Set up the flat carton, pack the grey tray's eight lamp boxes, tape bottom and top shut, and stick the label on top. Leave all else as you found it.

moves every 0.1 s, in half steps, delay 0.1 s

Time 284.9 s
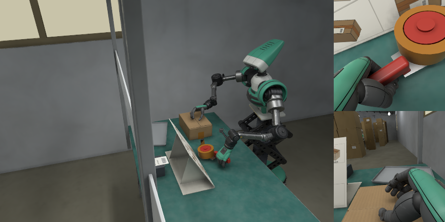C526 R545726664471563428406467510034t515522624i521571625m504571625r488572622l472574609e604689776 L578753567525592530583464542000t536443608i520462613m505462605r490464601l472430609e666716583

hold
Rl497499500 Lt498493498i500502496m500504493r501505492l500507500
Lt498494502i500503496m500508489r502508490l501513498
Lm500508489r502507490l501513498
Rt497498500 Lt499493499i500502498m500507489r501506489l503512497
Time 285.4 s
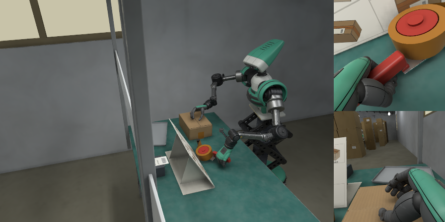C526 R545726664471563428406467510034t515522624i521571625m504571625r488572622l471574609e604689776 L578753567525592530584464542000t535442610i520461611m505468597r491470593l472439608e667716583

Lt500494498m500504491r501506489l504511496
Lt502495498m500502492r500504490l505510495
Lt503495499i500503497m500500494r500501493l505510494
Lt503496499i500502498m500499495r500499495l504510494
Lt501496500i500502498m500499496r500499495l503509493
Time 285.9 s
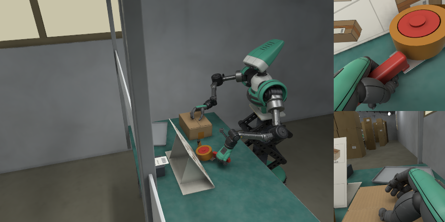C526 R545726664471563428406467510034t515522624i521571625m504571625r488572622l471574609e604689776 L578753567525592530583464542000t537439611i520460611m505473584r492476579l479456601e667716583

hold
hold
Lt507496497m500499496r500499496l503508492
L500490500i500502497m500499495r500499495
L511444504500502503500t505495497m500499496l504507491
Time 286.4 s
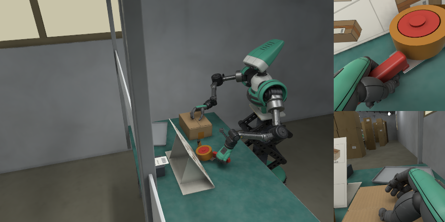C526 R545726664471563428406467510034t515522624i521571625m504571625r488572622l471574609e604689776 L578753567525592530584464542000t543439612i520460610m506471579r492475574l481467592e667716583

L518392511496504508500t503495498i500502497r499499498l504505492
Rl497499501 L503366525485514521500m500499500l504504493
Rt497499500 L483366535478522531500t501497500i500503497l503502494
L466376538473528537500
Rt497499501 L459386538473528540500t496496500l503501495
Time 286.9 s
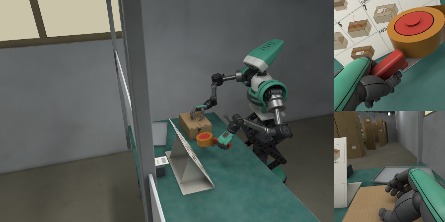C526 R545726664470563428406467510034t515522624i521571625m504571625r488572622l471573610e604689776 L577724572511599513593486533000t545438614i520459608m506470579r492475574l482472583e669711579

L459396538472528543500t493495500i500502498l503502494
L459398538472528543500t492494499i500502497l503503493
Rl497499500 L460398537474528542500t493493499l503503492
L459398535474528542500l503502492
L459398535474528542500t499492497i500502498l504502492
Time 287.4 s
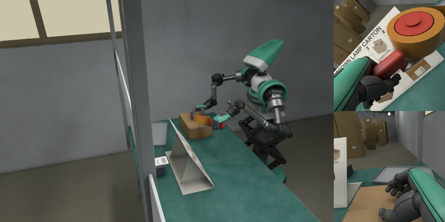C526 R545726664471563428406467510034t515522625i521571625m504571625r488572622l471573610e604689776 L565698581476596487597525507000t539441618i520459607m506470579r492474574l482474579e666708577

Rl497499499 L460400537474528542500
Rt497499499 L458402541473530540500
L454406546470530540500
L447414559469530538500e464482499
L437424574467530532500e452478503
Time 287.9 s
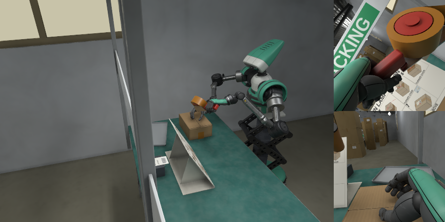C526 R545726663471563428406467510034t515522624i521571625m504571625r488572622l471574609e604689776 L554675590444579474583550475000t540441618i520459606m506470579r492474574l482474578e662703576

Rt498499500l498498500 L429438589465528526500e434476512
L424450603463526520500e416482525
L423464614461526514500t502491496i500502498e401492541
L421468618461524511500t504492496i500502497e398492553
Rl497497501 L420472621461524511500t504493496
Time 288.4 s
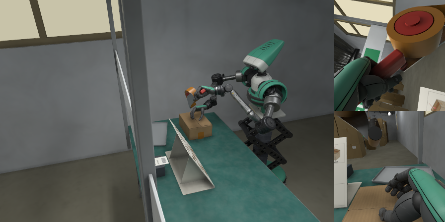C526 R545726663471563428406467510034t515522624i521571625m504571625r488572622l471574609e604689776 L532660617424554464562545436000t542442619i520459605m506470579r492474574l482474578e638697583

L422472620461524511500t501492496
L424474619460522510500t497493498i500501499
L426474619462522509500t493494499i500501498
L437482626463520507500
L453490634465518506500
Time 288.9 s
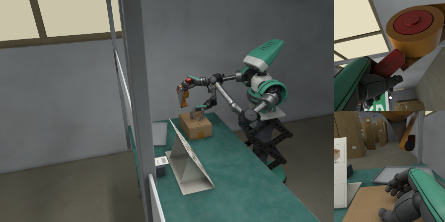C526 R545726664471563428406467510034t515522624i521571625m504571625r488572622l471573610e604689776 L513653647414534463545521413000t540444620i521459603m506470579r492474574l482474578e617689601

Rt497500500 L476504642467514502500
L494514644472510499500
L514524644476506495500
L525528641478502494500
L531532639481502494500
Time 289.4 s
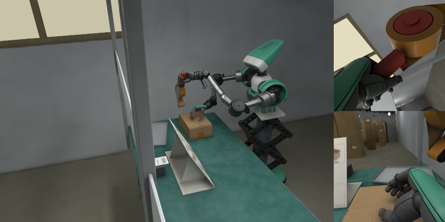C526 R545726664471563428406467510034t515522624i521571625m504571625r488572622l471573610e604689776 L512656683411525461539496408000t540444620i521459603m506470579r492474574l482474578e606683621

Rt497500500 L532532638481500494500
L532532638480500493500
Rt497501500 L531526629481500494500
L521516582489502496500
hold
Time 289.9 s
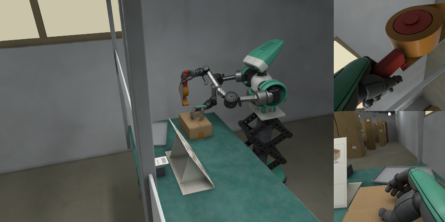C526 R545726664471563428406467510034t515523624i521571625m504571625r488572622l472573610e604689776 L519663715412522457538478410000t540443620i521459603m506470579r492474574l482474578e603679644

Rl497498499 L500500497
L498500494
L497506500500502497500
Rt497499500 L496538505491506494500
L497576510484512492500
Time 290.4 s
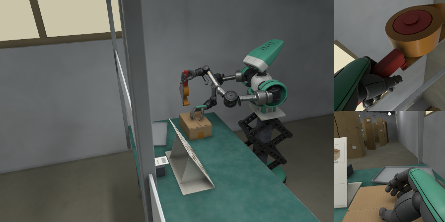C526 R545726663471563428406467510033t515523624i521571625m504571625r488572622l471574609e604689776 L519664715412522458537477410000t540443620i521459603m506470579r492474574l482474578e603679645

L498600507482510493500e503532488
Rl497498501 L500598497486506495500
L505568474
L511538454498500497500
Rt497498500l497498500 L510514463492500496500
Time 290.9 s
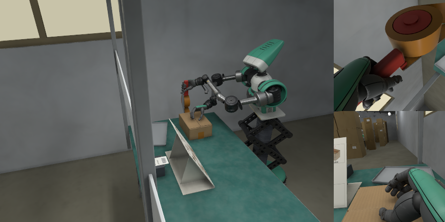C526 R545726664471563428406467510033t515523624i521571625m504571625r488572622l472573610e604689776 L519686713410520461531465412000t540443620i521459603m506470579r492474573l482474578e604687640

L504508485482500493500
Rt498498500 L499508498477500492500t497495498i500502498
L499510498476500491500t496497499i500503496
L501506494482500493500t496498500i500504496
Rl497499500 L500502493t497500501l502501495
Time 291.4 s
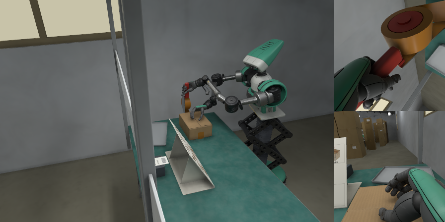C526 R544726664471563428406467510034t515523624i521571625m504571625r488572622l472573609e604689776 L520688711411519458529452417000t538439618i521456603m506469579r492475573l483475578e604686638

Lt497497499
hold
Rt497498500 L500496493490500497500
L500482493
Rt497497500 L500466493489500496500
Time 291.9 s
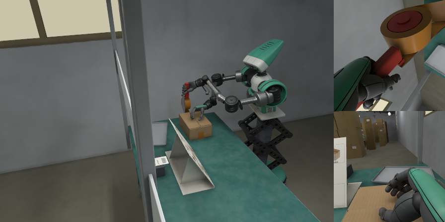C526 R545726664471563428406467510033t515523624i521571625m504571625r488572622l472573609e604689776 L520688710411518458529452417000t538438618i521456603m506469579r492475574l483475578e604686639

L500454493
L500452493
L500450493493500498500
Rl497500501 L500450493497500500500
L501452494499502498500
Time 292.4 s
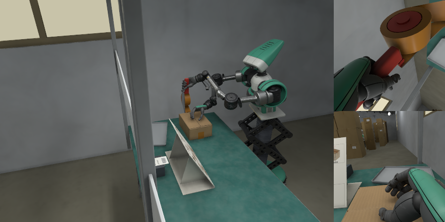C526 R544726664471563428406467510034t515523624i521571625m504571625r488572622l472573609e604689776 L520677710411519457530452417000t538438618i521455603m506469579r492475574l483475578e603681640

L502456489502502499500
L509466458514500502500t503497498
Rl497500500 L517476428526500505500t504496498i500503497
L520492416526500505500t505495497i500502497
Rt497496500 L519504424522500503500
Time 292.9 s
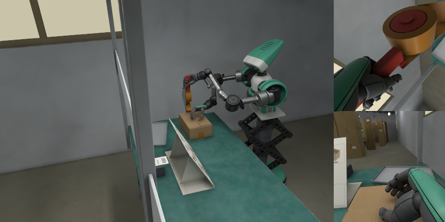C526 R545726664470563428406467510033t515523624i521571625m504571625r488572622l472573610e604689776 L523669698410521461531466411000t542441619i521458601m506470579r492475574l482475578e605684628

Rl497500499 L514516442514500502500t497494498i500501498e520526436
L509520461508500501500t491495499
L503516480
L500512493
Lt501496498
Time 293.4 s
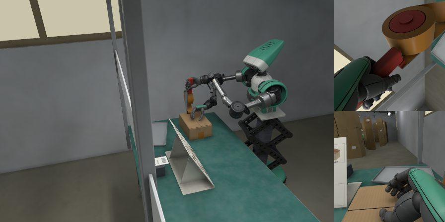C526 R545726664471563428406467510034t514522624i521571625m504571625r488572622l472574609e604689776 L526672690410523463531474409000t539440618i521457600m506470579r492475574l482475578e608688618

Rt499497501 Li500501498l503500495
Lt501496498i500501497
Rl497499501 Ll503500496e503532518
Rt500498500 L498512501t498496499l503500496e506560535
Lt497497500i500501498e510572550
Rt500498500l497499500 Le514570557
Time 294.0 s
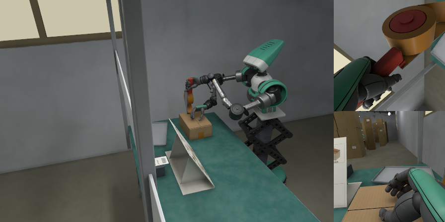C526 R545726664471563428406467510035t514521624i521571625m504571625r488572622l472574610e604689776 L526672690410523463531474408000t539441619i521457598m506469579r492475574l482474578e609696624

Rl497498500 L498512501e518566561
Le520560565
Le516542545
Rt500500501
hold
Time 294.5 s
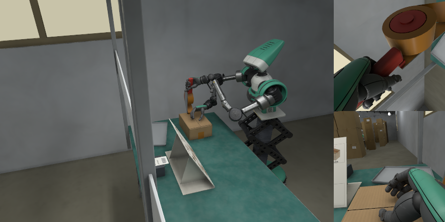C526 R545726664471563428406467510035t515521624i521571625m504571625r488572622l472574610e604689776 L526671690410523463531474408000t539441619i521457598m506469579r491474574l481474578e612707636

hold
hold
R524486495498504501500
R550472490498506504500t500500499l497498500e498494501 L497514500
R571476485497508510500l500500499e498506494
R580494483498512511500t500501499l502501500e500524483 L501512494500500500500
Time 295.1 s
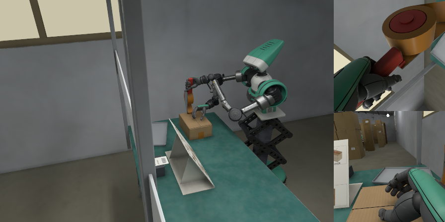C526 R551722663467562428407465513035t515522625i521571625m504571625r488572622l469572610e604689776 L526671689410523463531474409000t539441619i521457598m506469579r491474574l481474578e612707637

R586506481497514512500l503502500e503540473 L507512462507500502500e511508447
R584510483495514514500e502542466 L517512425516500505500e525516407
R573526484497512512500e504544465 L525516392525500507500
R555538484497508510500e506542468 L530522376530500507500
R531530492 L531528363530500507500
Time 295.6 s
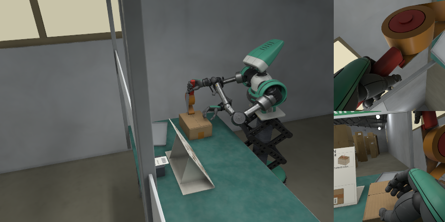C526 R570726659453555431414455524034t515522624i521571625m504571625r488572622l472574609e605699768 L530673674409525466532489406000t539441619i521456598m506469579r492474574l482474578e620714618

R510512497498502501500 L533532356529500509500t496496499
L535536352529498509500t492496500i500502498
Rr500499499l499497500 L534540351529498509500t489496500i500502497e626538422
L532542355528498507500t487495499e627528436
Rr500498499l498496500 L531542360525498507500t486494498e621514448
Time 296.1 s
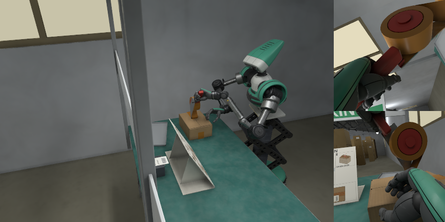C526 R573728658451554431415454525034t515522624i521571625m504571625r488573622l474576609e605701767 L538679642407527474531517407000t537441620i521456598m506469580r492474574l482474578e643723600

L531542370522498506500t486495498i500501496e610504456
Rr499498500l498495500 L528540377519498506500e596500469
Rr499499500 L524540388518498504500e578502485
Rl497495500 L521540397518496504500t502500500e562508499
Rr500499500l497495500 L517540415516496505500t503499500e542516514
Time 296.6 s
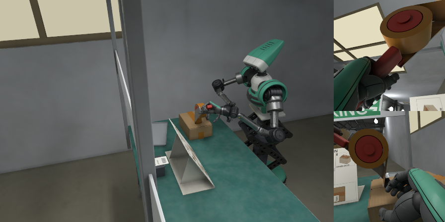C526 R573727658451554431415454525034t515522624i521571625m504571625r487572621l473575609e605700767 L547689608406527481529543414000t537436616i521455598m506469580r492474574l482474578e672726592

R501506502 L514536435512498503500i500501496
L507524462506498501500t503497498
Rl497495500 L502514486t500496498
Rr500500501l497494500 Lt496496499i500501498
L499504498494500499500
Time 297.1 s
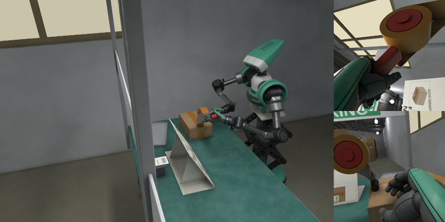C526 R573727658451553431415454525034t515522624i521571625m504571625r487572621l473575609e605700767 L549694598405526483529553420000t542436616i521454595m506469580r492474574l482474578e675729595

Rl496494500
Lt495495499i500501498
L499502498t492495499i500501497
Rr500500499l496494500 L501502484493500498500t490494498
L503502470492500499500t489492497
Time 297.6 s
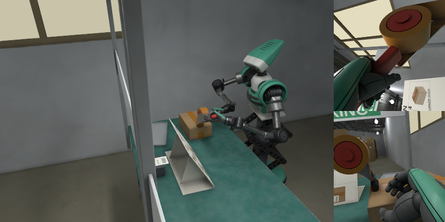C526 R573727658451553432415453525034t515522624i521571625m504571625r487572622l473574609e605700767 L549694597405526483528553420000t539439619i521454594m506469580r492474574l482474578e675729595

L506504461494500499500t487492497
L507510460497498500500t487495499i500501497
Rl496494500 L507514462500498500500
L508510464507500502500t502494497
L509516471510500503500t503494497l503500495
